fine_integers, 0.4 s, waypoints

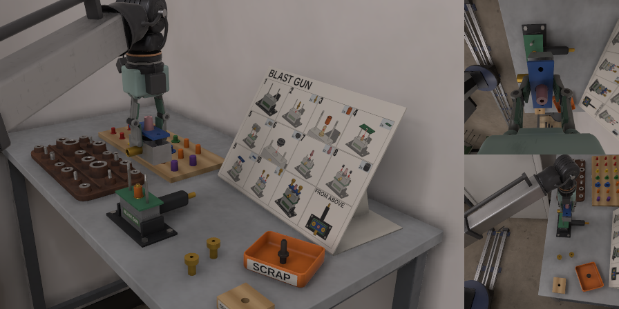R 888 485 198, 0 0 -100, 100 -1 0, 40. Camera 447 -315 522, 58 72 -37, 78 -63 1
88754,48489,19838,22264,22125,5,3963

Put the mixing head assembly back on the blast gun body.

86662,50505,18466,22286,22137,10,2982
